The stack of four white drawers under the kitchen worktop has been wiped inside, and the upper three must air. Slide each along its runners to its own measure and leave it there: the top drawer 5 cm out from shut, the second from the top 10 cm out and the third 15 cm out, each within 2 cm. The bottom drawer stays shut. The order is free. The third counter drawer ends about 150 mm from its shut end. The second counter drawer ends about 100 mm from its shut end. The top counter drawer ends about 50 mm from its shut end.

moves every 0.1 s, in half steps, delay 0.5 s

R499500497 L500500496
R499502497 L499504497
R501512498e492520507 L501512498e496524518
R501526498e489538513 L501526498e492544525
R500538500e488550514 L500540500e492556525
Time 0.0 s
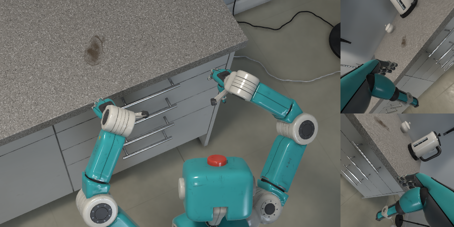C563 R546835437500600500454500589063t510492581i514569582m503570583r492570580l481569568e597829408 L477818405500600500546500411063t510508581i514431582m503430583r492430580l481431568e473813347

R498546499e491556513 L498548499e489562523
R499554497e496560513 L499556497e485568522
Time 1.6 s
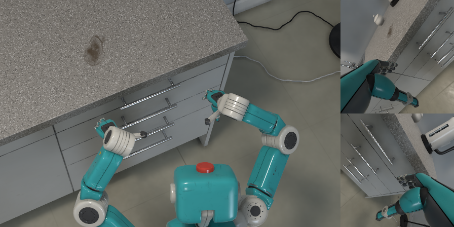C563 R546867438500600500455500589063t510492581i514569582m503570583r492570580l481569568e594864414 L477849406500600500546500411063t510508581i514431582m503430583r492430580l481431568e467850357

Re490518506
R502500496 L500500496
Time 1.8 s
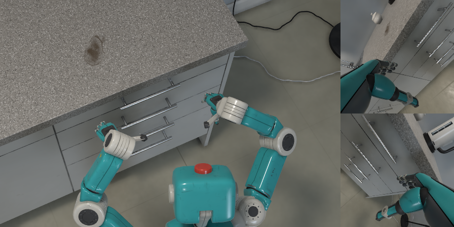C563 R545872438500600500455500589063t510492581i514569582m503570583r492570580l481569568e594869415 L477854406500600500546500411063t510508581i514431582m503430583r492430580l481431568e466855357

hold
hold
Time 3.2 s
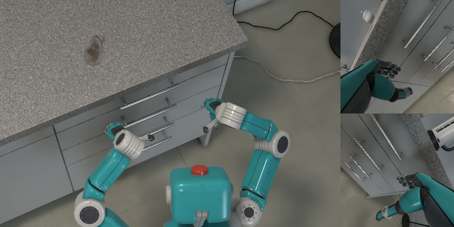C563 R546878437500600500455500589063t510492581i514569582m503570583r492570580l481569568e592879418 L482876417497600505546506411036t510492582i514445583m503445583r492447580l481446573e465867360

L547598527535502515500
L541600529532500516500
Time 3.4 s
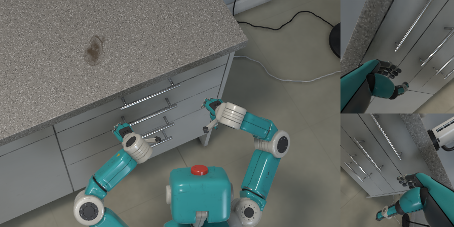C563 R546878437500600500455500589063t510492581i514569582m503570583r492570580l481569568e592879418 L486887423492599514546516412022t510482581i514451582m503449582r492448580l482447572e464871363

L538600532532500516500
L534600535531500515500
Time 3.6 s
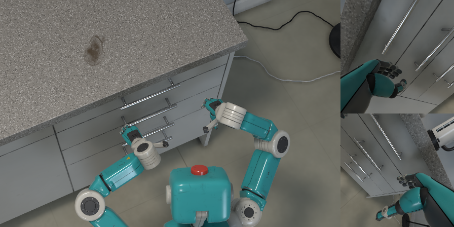C563 R546878437500600500455500589063t510492581i514569582m503570583r492570580l481569568e592879418 L491897427486596525544528415019t510480581i514452582m503450583r492448580l482447572e464875366

L529602536529500514500e556574532
L519600543525500512500e557570524
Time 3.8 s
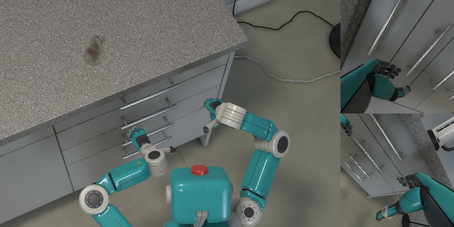C563 R546878437500600500455500589063t510492581i514569582m503570583r492570580l481569568e592879418 L496907430481591537542541419030t509489582i514449582m503449583r492448580l482447572e465881371

L510596547520502510500e558572513
L500584549511500505500
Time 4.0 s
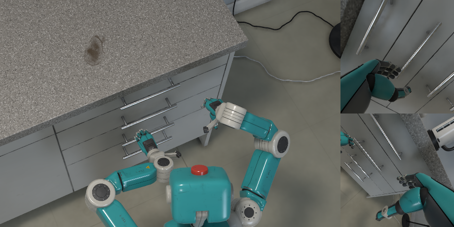C563 R546878437500600500455500589063t510492581i514569582m503570583r492570580l481569568e592879418 L500918434476585546539552424031t509490582i514449582m503449583r492448580l482447572e469888376

L492570547505500503500e551562496
L487556540e544554492
